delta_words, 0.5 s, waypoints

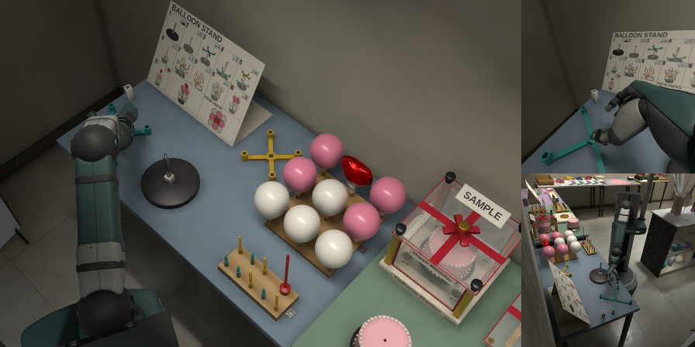R -431 1463 1240, -55 74 40, 57 -1 82, 28, tips 15 18 124, 15 77 126, 7 44 74. Base. Camera 1597, 1 82 58, 100 -1 0

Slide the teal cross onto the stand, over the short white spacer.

R left 35 down 69 away 31 tipaway 2 cw 1 tipleft 5 open 1t500500500i500500500m500500499 B500500500
